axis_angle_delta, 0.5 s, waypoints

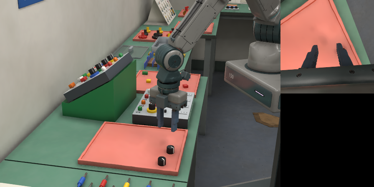R 552 209 856, 0 -1 -100, -58 82 -1, 40. Base. Camera 979 1271 1420, -28 -89 -37, -95 30 0

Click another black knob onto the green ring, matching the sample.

position: 1.0 5.8 -1.8; rotation: 0.08 -0.03 1.00 7.1
base: 0.0 0.0 0.1
